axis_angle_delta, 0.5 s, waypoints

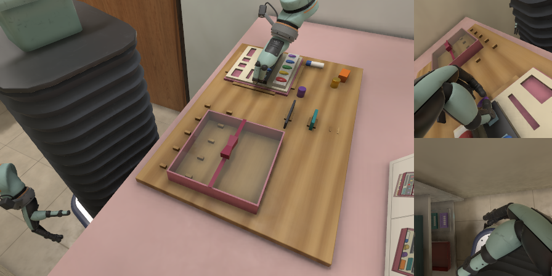R 135 -235 552, 67 57 -47, -5 -60 -80, 81, tips 13 -10 103, 18 89 104, 3 90 105. L 358 339 842, -20 1 -98, -26 96 6, 1, tips 15 -28 91, 15 -48 92, 6 -37 55. Base. Camera 661 -176 1255, -47 48 -74, 74 68 -2

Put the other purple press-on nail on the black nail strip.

right position: 0.0 0.0 0.0; rotation: 0.94 0.33 -0.01 0.1; thumb: 0.0 0.0 0.0; index: 0.0 0.0 0.0; middle: 0.0 0.0 0.0
left position: -0.4 1.2 0.0; rotation: 0.76 0.17 -0.63 0.8; gripper: 0.0; thumb: 0.0 -0.4 -0.1; index: 0.0 0.3 -0.1; middle: 0.0 -0.1 -0.1
base: 0.0 0.0 0.0
